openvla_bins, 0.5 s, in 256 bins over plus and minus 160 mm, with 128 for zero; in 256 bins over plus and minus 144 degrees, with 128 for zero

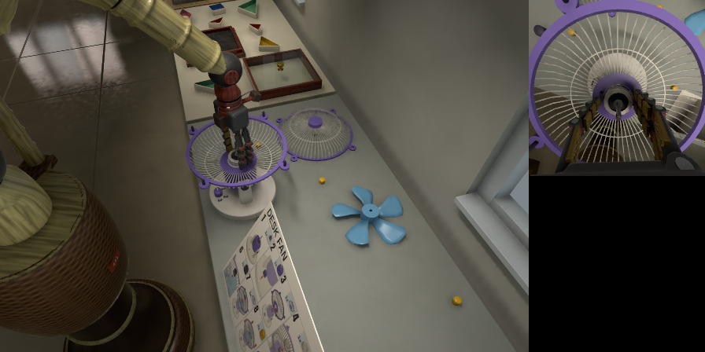R -81 -67 1045, 4 67 74, 64 56 -54, 69. Base. Camera 1684, -5 -66 -75

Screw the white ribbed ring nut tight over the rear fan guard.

128 129 128 127 111 109 134 128 128 128
